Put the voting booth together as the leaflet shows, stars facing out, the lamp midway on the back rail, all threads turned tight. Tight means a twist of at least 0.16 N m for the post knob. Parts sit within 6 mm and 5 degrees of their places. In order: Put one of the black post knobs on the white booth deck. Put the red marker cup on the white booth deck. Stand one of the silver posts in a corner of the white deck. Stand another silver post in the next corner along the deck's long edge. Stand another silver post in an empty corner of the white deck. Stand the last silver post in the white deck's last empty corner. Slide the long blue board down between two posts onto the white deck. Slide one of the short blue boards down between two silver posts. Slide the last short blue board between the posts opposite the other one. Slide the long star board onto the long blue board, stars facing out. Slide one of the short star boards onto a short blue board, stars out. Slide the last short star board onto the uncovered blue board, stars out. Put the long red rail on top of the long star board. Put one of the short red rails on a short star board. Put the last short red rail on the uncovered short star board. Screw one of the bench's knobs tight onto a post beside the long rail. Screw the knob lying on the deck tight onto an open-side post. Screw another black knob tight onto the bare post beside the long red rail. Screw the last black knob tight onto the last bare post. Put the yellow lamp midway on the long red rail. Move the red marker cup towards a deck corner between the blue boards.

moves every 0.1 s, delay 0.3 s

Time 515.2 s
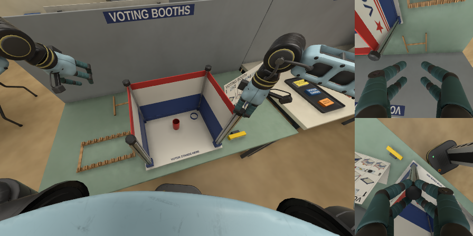C556 R567593321500600500445500417004t520489629i519510629m481510630r481489629e624541269 L414576347496585553402505483028t518522631i519478632m481478631r481522631e380550254

hold
hold
R501499499
hold
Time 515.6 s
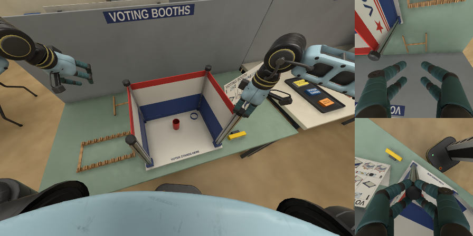C557 R567593320500600500437500422004t519489630i519509629m481511630r481489629e624541268 L414576347496585553402505483028t518522631i519478632m481478631r481522631e380550254

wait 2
R501499499500496500500
R501499499500492500500
R501499499500492500500
R500499499500495500500
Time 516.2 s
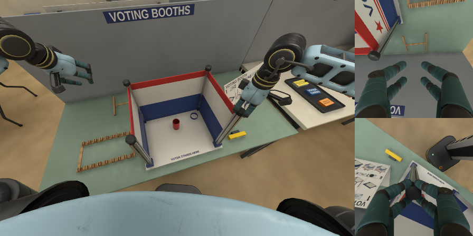C556 R567593320500600500436500423004t519489630i519509629m481511630r481489629e624541268 L414576347496585553402505483028t518522631i519478632m481478631r481522631e380550254

hold
hold
hold
hold
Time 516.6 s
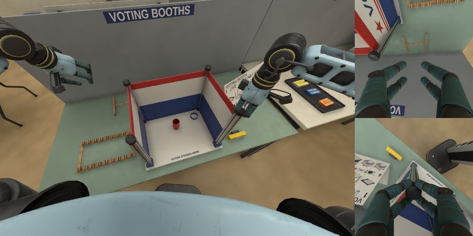C556 R567593321500600500443500418004t520489629i519509629m481510630r481489629e624541268 L414576347496585553402505483028t518522631i519478632m481478631r481522631e380550254

Rt499507497i500489495m500487494r500512495
R501499498500501500500t500502499i500496498m500496498r500504498
Rt500499500i500501500m500501500r500499500
Rt500497500i500503500m500503500r500497500
Rt500495500i500505500m500505500r500495500
R500497499t499481501i500520501m500520500r500481501
R500486499t499472501i500530501m500529500r500471501
R502473499500499500500t499480500i500531499m500529498r500476500
R510463497500497500500t499492500i500522499m500519498r500489500
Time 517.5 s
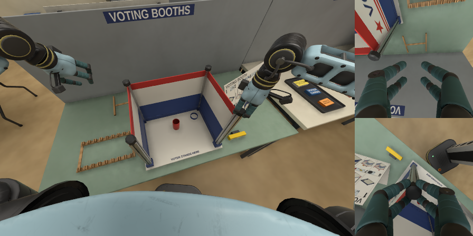C556 R567593320500600500443500418011t520485630i519512629m481514630r481486630e624541268 L414576347496585553402505483028t518522631i519478632m481478631r481522631e380550254

R521464495500493501500i500504500m500503500r500499500
R540486493501489503500i500495501m500495501
R556514492500486504500m500493501
R564541494500484504500m500495501
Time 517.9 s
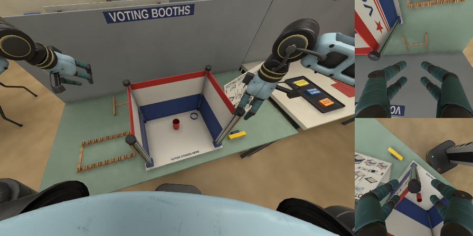C556 R569585320500600500444500417064t519463631i519543630m481543630r481462630e624540268 L414576347496585553402505483028t518522631i519478632m481478631r481522631e380550254

R563557498500483503500
R555568503501482501500
R547573507502481500500i500499500e504515485
R539578512502480499500
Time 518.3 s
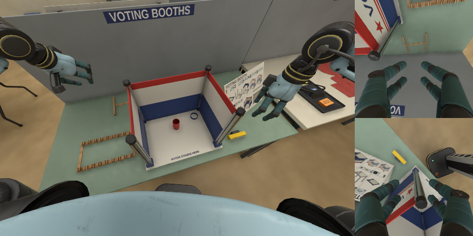C556 R585589319495600500457497410057t518464631i519537631m481537631r481464631e629544258 L414576347496585553402505483028t518522631i519478632m481478631r481522631e380550254

R532580516502479498500
R524582520502478498500
R517583524503477497500
R508584527503476497500
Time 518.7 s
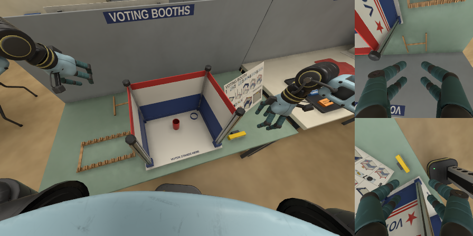C556 R600613322493600499477498403056t518464631i519536631m481536631r481464631e632550251 L414576347496585553402505483028t518522631i519478632m481478631r481522631e380551254

R501583528503476496500e477523546
R495578526503478496500e473525546
R492570522503480496500
R493558515502484497500
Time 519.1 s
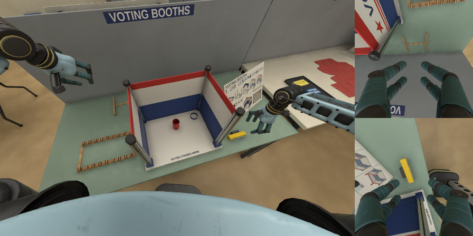C556 R605636329495600499499498400056t518464631i519536631m481536631r481464631e629555260 L414576347496585553402505483028t518522631i519478632m481478631r481522631e380551254

R494545509502488498500
R496529504
hold
hold
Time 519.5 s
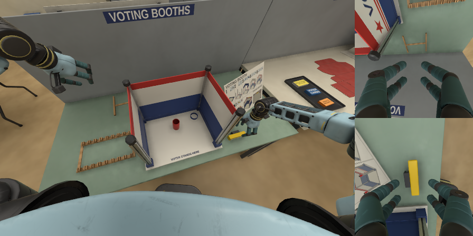C557 R604659336499600499522499402056t518464631i519536631m481536631r481464631e620563274 L414576347496585553402505483028t518522631i519478632m481478631r481522631e380550253

hold
hold
hold
hold
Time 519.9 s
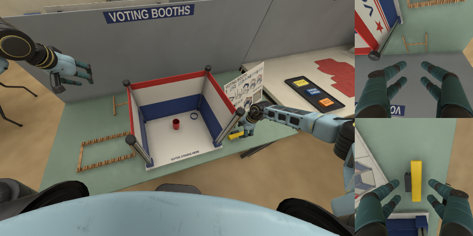C556 R603667337500600500528500404056t518464631i519536631m481536631r481464631e617567276 L414576347496585553402505483028t518522631i519478632m481478631r481522631e380550254

R499510500500498500500
R498521499500497499500
R498529499
R499530499
R499525499501499500500
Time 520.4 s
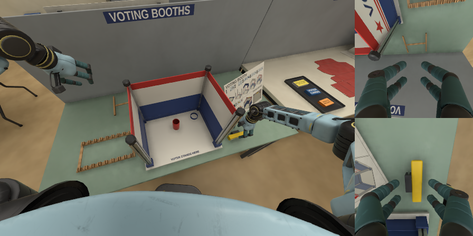C556 R603668338500600500529500404056t518464631i519536631m481536631r481464631e617567277 L414576347496585553402505483028t518522631i519478632m481478631r481522631e380550254

R500518499
R500511499
hold
hold
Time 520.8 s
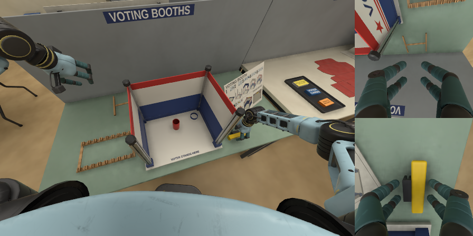C557 R603677337500600500530499405056t518464631i519536631m481536631r481464631e613573279 L414576347496585553402505483028t518522631i519478632m481478631r481522631e380550254

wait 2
Rt500505500i500495500m500495500r500505500
hold
Rt500505500i500495500m500495500r500505500
Rt500505500i500495500m500495500r500505500
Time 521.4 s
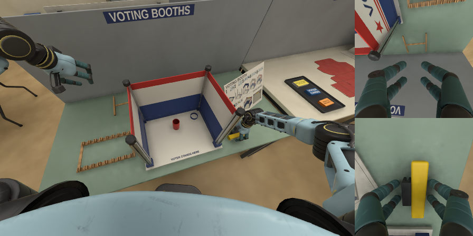C557 R602680338500600500531500405056t518464631i519536631m481536631r481464631e611575279 L414576347496585553402505483028t518522631i519478632m481478631r481522631e380550254

Rt500505500i500495500m500495500r500505500
Rt500505500i500495500m500495500r500505500
Rt501500500i500501500m500494500r500501500
Rt500506499i500490498m500490498r500509498
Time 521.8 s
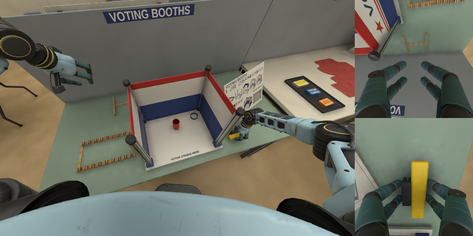C556 R603680338500600500531500405045t518470631i519531631m481531631r481469631e611575279 L414576347496585553402505483028t518522631i519478632m481478631r481522631e380550254

Rt500517495i500473492m500473491r500526492
Rt500528489i500459481m500460480r500541481
Rt500529487i500457478m500457477r500543478
Rt500528488
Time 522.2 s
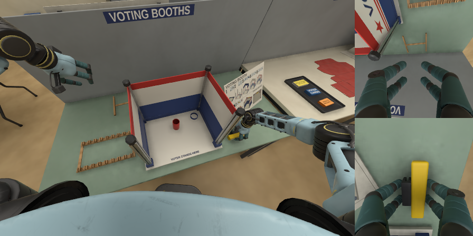C556 R603680338500600500531500405042t519472631i519530631m481528632r481471631e611575279 L414576347496585553402505483028t518522631i519478632m481478631r481522631e380550254

R500491499
R501476499500501500500
R501459500
R501444500499501501500
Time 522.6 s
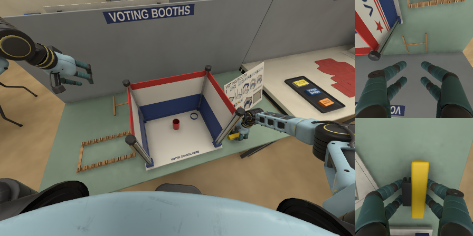C557 R602680338500600500531500405037t518474630i519528631m481527631r481473631e611575279 L414576347496585553402505483028t518522631i519478632m481478631r481522631e380550254

R501433504499501502500
R502424509499502503500
R500420515499502504500e511467493
R496417519499502504500
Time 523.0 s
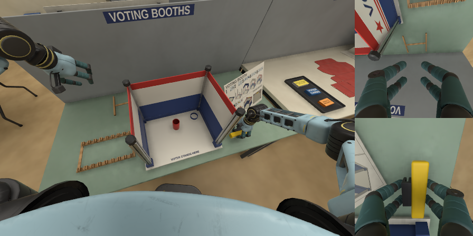C557 R603672338501600501530500405037t518474630i519528631m481527631r481473631e616569277 L414576347496585553402505483028t518522631i519478632m481478631r481522631e380550253

R490417521499502504500
R484418522499502504500
R477420523499502503500
R471422524499501503500
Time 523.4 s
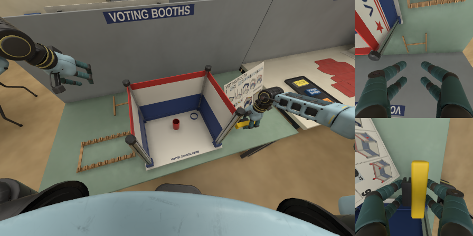C556 R603648341498600501528501404037t518474630i519528631m481527631r481473630e621558274 L414576347496585553402505483028t518522631i519478632m481478631r481522631e380550254

R464424524499501502500
R459427524
R453431523e468473529
R449435522
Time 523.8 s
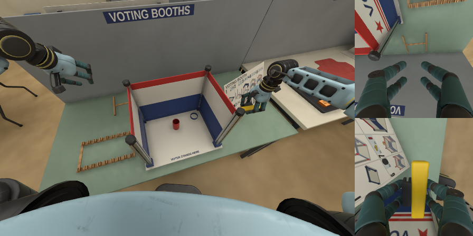C556 R596620350494600500526502403037t518474630i519528631m481527631r481473630e619550276 L414576347496585553402505483028t518522631i519478632m481478631r481522631e380550254

R444439521500499499500
R439443520500499498500
R434450519500499497500
R429456518500499496500
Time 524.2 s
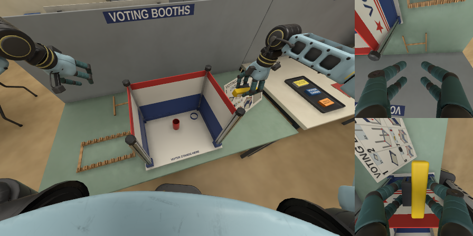C557 R583597357493600500525501403037t518474630i519528631m481527631r481473630e611542284 L414576347495585553402505483028t518522631i519478632m481478631r481522631e380550254

R428467516501499496500
R430480514501498496500
R442495510
R459509506501499498500
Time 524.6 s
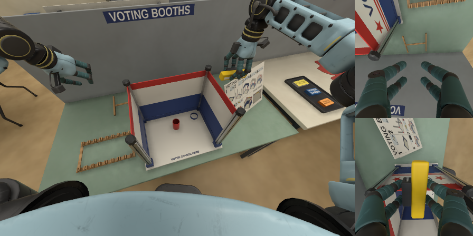C557 R562580364495600499526500404037t518474630i519528631m481527631r481473630e593535294 L414576347495585553402505483028t518522631i519478632m481478631r481522631e380550253

R477515502
R491512500501500499500
R498506499
hold
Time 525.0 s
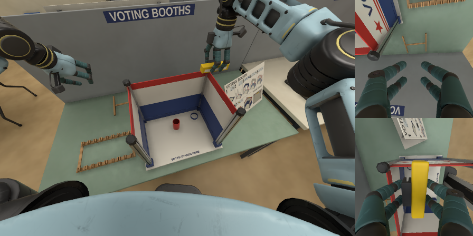C557 R544575368499600499528499404037t518474630i519528631m481527631r481473630e574533299 L414576347496585552402505483028t518522631i519478632m481478631r481522631e381550253

R500500498
hold
hold
B500507500
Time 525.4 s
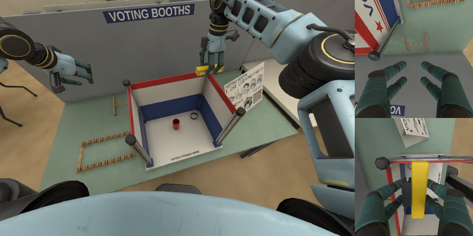C557 R540579369500600500528500404037t518474630i519528631m481527631r481473630e572535300 L414576347496585553402505483028t518522631i519478632m481478631r481522631e380550253

B501518500
B502531500
B503542501
B503550501
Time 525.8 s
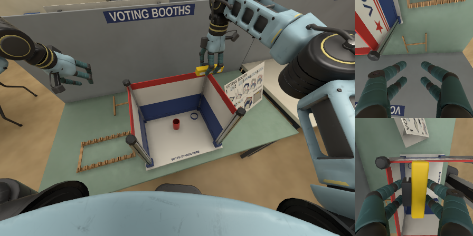C557 R539579369500600500528500404037t518474630i519528631m481527631r481473630e571535300 L414576347495585553402505483028t518522631i519478632m481478631r481522631e380550253

B503554501
B503553501
B503549501
B502542501
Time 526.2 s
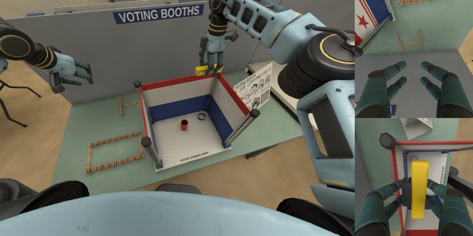C557 R539579369500600500528500404037t518474630i519528631m481527631r481473630e571535300 L413576347495585553402505483028t518522631i519478632m481478631r481522631e380550253

B502532500
Rt500527490i500457477 B501519500
hold
hold
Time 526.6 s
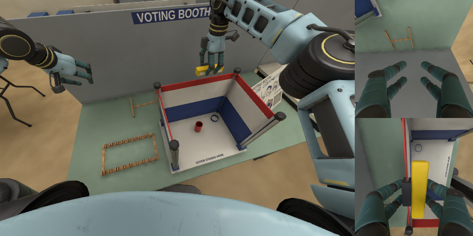C557 R540579369501600500528500404037t518474630i519528631m481527631r481473630e573535299 L414576347496585553402506483028t518522631i519478632m481478631r481522631e382550253

hold
hold
hold
hold
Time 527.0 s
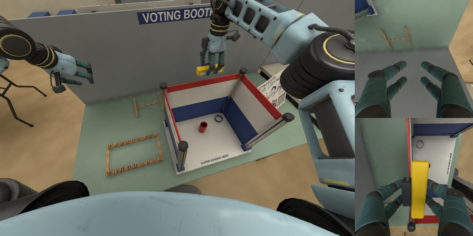C557 R540579369500600500528500404037t518474630i519528631m481527631r481473630e574535299 L415576347496585553402505483028t518522631i519478632m481478631r481522631e381550254

hold
hold
hold
hold
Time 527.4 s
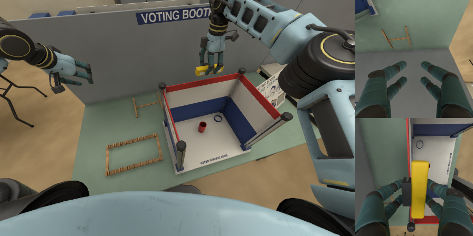C557 R539579369500600500528500404037t518474630i519528631m481527631r481473630e572535300 L414576347496585553402506483028t518522631i519478632m481478631r481522631e381550253

hold
hold
R500510498
R501521498
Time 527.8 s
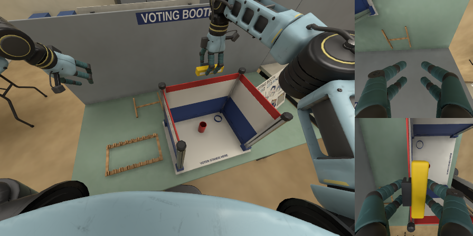C557 R539579369500600500528500404037t518474630i519528631m481527631r481473630e572535300 L414576347496585553402505483028t518522631i519478632m481478631r481522631e380550253

R501528498
R501527498
R500518498
hold
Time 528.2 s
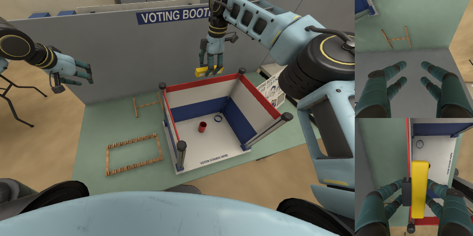C557 R539582369500600500528500404037t518474630i519528631m481527631r481473630e573536300 L414576347496585553402505483028t518522631i519478632m481478631r481522631e381550253

hold
hold
hold
hold
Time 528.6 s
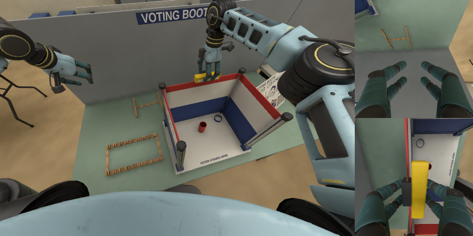C557 R539589369500600500528500404037t518474630i519528631m481527631r481473630e574539300 L414576347496585553402505483028t518522631i519478632m481478631r481522631e380550253

hold
R502499498
R502499497
hold
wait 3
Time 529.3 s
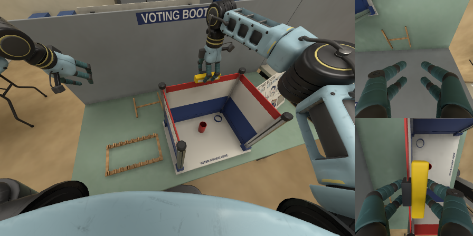C557 R539589369500600500528500404037t518474630i519528631m481527631r481473630e575539300 L414576347496585553402505483028t518522631i519478632m481478631r481522631e381550253

R501502499500499501500
R501505499499498501500
R501508499
R501509499499498501500
hold
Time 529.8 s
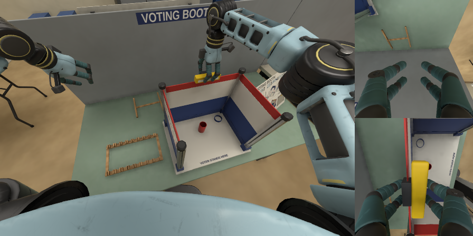C557 R539589369500600500528500404037t518474630i519528631m481527631r481473630e575539300 L414576347496585553402505483028t518522631i519478632m481478631r481522631e381550253

hold
hold
hold
hold
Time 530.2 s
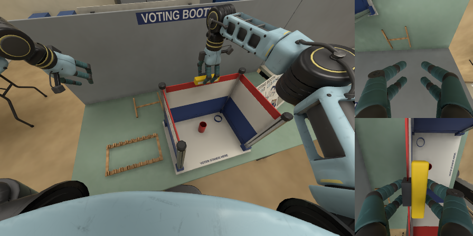C557 R539592369499600499530499405037t518474630i519528631m481527631r481473630e574540301 L414576347496585553402505483028t518522631i519478632m481478631r481522631e381550253

R501500498499501499500
R501502498
R501504498
R501505498
R501506498
R502507498
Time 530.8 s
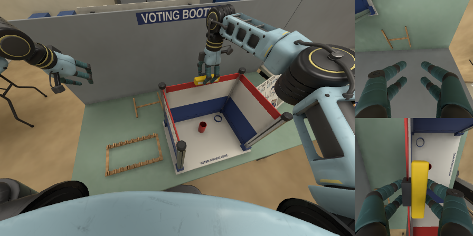C557 R539592369499600498530498405037t518474630i519528631m481527631r481473630e574541301 L414576347496585553402505483028t518522631i519478632m481478631r481522631e380550253

R501507498
R501507498
R501507498
R501507498501500501500
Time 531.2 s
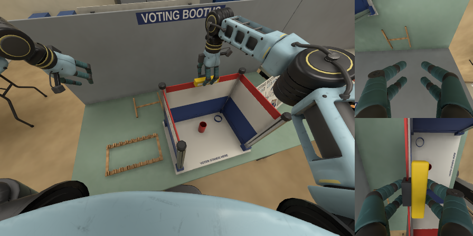C557 R539594369500600498530498405037t518474630i519528631m481527631r481473630e574542301 L414576347496585553402505483028t518522631i519478632m481478631r481522631e381550253

R501507499502500501500
R501507499503500501500
hold
hold
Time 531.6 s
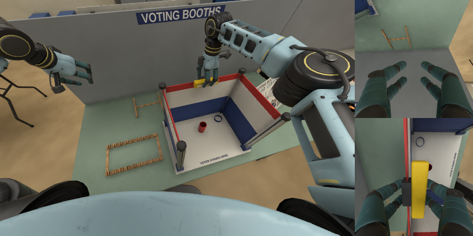C557 R539597369500600498530498405037t518474630i519528631m481527631r481473630e574543301 L414576347496585553402505483028t518522631i519478632m481478631r481522631e381550253

hold
hold
Rt500516495i501472489m501472489r501527490
Rt500503499i500495499m500495499r500505499
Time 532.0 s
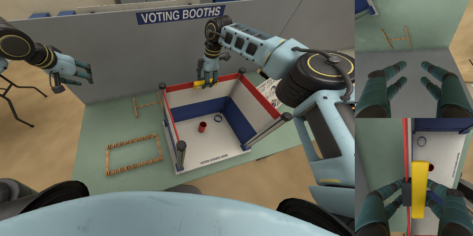C557 R539599369499600500530500404037t518474630i519528631m481527631r481473630e576543301 L414576347496585553402505483028t518522631i519478632m481478631r481522631e380550253

Rt500498500i500502500m500502500r500498500
Rt500496500i500504500m500504500r500496500
Rt500493500i500507500m500508500r500493500
Rt500491501i500507500m500508500r500492500
R501500498t500494501i500505500m500506500r500494500
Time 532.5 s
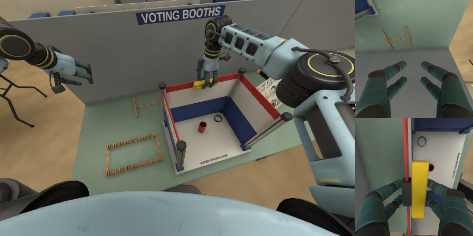C557 R539599369499600500530501404042t518472630i519530631m481529631r481471631e576543301 L414576347496585553402505483028t518522631i519478632m481478631r481522631e381550254

Ri500502500m500502500r500497500
R502495498
R502482498
R501470498501502501500
